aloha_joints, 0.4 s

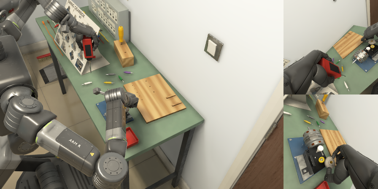R joints 62 58 -71 125 54 -61 33, 420 -158 87, 0 0 -100, 82 57 0, 19, tips 17 23 107, 17 69 108, 6 45 62, -10 43 56, -22 42 51. L joints 112 46 -83 134 78 -87 78, 369 109 285, 0 0 -100, -98 19 0, 35, tips 5 -20 123, 22 -69 125, 6 -71 126, -13 -71 122, -27 -67 109. Torso joints 284. Base. Camera 77 -841 992, 37 59 -72, 86 -51 3
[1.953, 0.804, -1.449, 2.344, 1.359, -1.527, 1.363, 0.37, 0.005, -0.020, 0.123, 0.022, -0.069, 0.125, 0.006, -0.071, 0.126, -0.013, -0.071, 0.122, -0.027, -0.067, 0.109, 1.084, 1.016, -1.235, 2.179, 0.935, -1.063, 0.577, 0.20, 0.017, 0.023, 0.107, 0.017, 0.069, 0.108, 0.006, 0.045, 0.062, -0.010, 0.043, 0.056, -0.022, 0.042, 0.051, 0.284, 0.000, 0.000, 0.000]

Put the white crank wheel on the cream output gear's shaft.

[1.955, 0.803, -1.448, 2.343, 1.361, -1.529, 1.362, 0.21, 0.014, -0.058, 0.110, 0.020, -0.048, 0.118, 0.006, -0.060, 0.122, -0.012, -0.065, 0.121, -0.027, -0.067, 0.109, 1.092, 0.991, -1.244, 2.193, 0.906, -1.111, 0.600, 0.04, 0.018, 0.033, 0.103, 0.019, 0.058, 0.103, 0.006, 0.045, 0.062, -0.010, 0.044, 0.056, -0.022, 0.042, 0.050, 0.284, 0.000, 0.000, 0.000]
